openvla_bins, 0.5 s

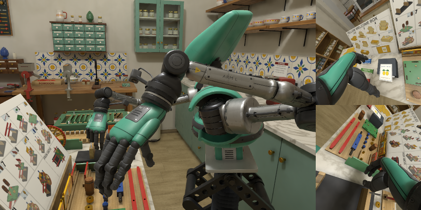R -242 169 954, -10 93 36, 0 36 -93, 17, tips 15 31 125, 24 63 125, 6 63 126, -10 40 66, -21 39 59. L -58 129 434, -3 97 26, 72 -16 68, 96, tips 15 12 123, 21 -106 124, 4 -106 125, -13 -107 122, -28 -104 102. Base. Camera 1366, 2 -97 -25

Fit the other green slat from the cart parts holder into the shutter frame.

129 154 85 147 106 108 45 128 128 128 128 128 128 128 128 128 128 128 128 128 128 128 128 128 128 128 128 128 255 128 128 128 128 128 128 128 128 128 128 128 128 128 128 128 128 128 128
